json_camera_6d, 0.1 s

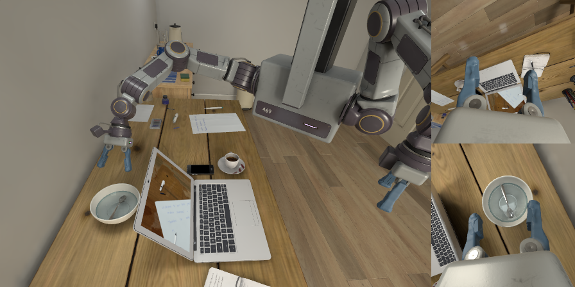R -310 69 675, -14 99 -4, -99 -14 8, 72. L 366 107 472, -12 81 58, -56 42 -71, 72. Base. Camera 654, 7 -81 -59
{"right": {"position": [-0.310, 0.069, 0.675], "rotation": [-0.070, -0.050, -0.996, -0.987, -0.139, 0.077], "gripper": 0.072}, "left": {"position": [0.366, 0.107, 0.472], "rotation": [0.821, 0.409, -0.399, -0.558, 0.424, -0.713], "gripper": 0.072}, "base": [0.000, 0.000, 0.000]}

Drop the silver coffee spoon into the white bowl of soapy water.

{"right": {"position": [-0.309, 0.065, 0.674], "rotation": [-0.070, -0.047, -0.996, -0.988, -0.135, 0.076], "gripper": 0.072}, "left": {"position": [0.366, 0.106, 0.472], "rotation": [0.821, 0.408, -0.400, -0.558, 0.424, -0.713], "gripper": 0.072}, "base": [0.000, 0.000, 0.000]}
